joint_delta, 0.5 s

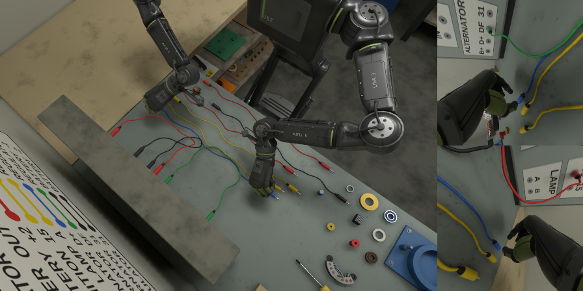R joints 87 37 -114 107 32 -92 69, 510 -262 41, 1 -65 -76, 100 1 1, 10, tips 15 29 124, 15 64 125, 6 43 74, -10 40 66, -21 39 60. L joints 85 41 -113 109 29 -90 67, 505 281 37, 1 64 -77, -100 1 -1, 10, tips 15 -29 124, 15 -64 126, 7 -44 74, -10 -40 67, -21 -39 59. Torso joints 458. Base. Camera 732 302 922, -26 -27 -93, -64 77 -5

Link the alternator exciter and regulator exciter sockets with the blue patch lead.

R500503500500499502498500t500500500i500500500m500500499r500500500l501500500 L499498501498501500500501t500500501i500500500m500500499r500500500l500500500 B500500500
